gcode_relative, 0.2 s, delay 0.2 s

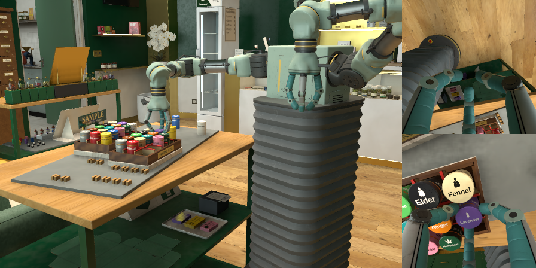R 438 -423 106, 0 0 -100, -95 31 0, 38, tips 0 -26 146, 23 13 146, -24 14 146. L 398 254 291, 0 0 -100, 85 53 0, 26, tips 0 21 147, 18 -10 147, -18 -11 147. Base. Camera 1311 911 470, -62 -75 -23, -77 64 0

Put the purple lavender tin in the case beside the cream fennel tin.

T1 G91 G1 X0.1 Y0.0 Z2.2 A0.0 B0.0 C0.0 S40.7
T1 M100 (thumb) 0.0 -6.5 1.3
T1 M100 (index) 6.9 4.3 1.8
T1 M100 (middle) -6.5 4.3 1.4
T2 G91 G1 X0.0 Y0.0 Z0.0 A0.0 B0.0 C0.0 S25.7
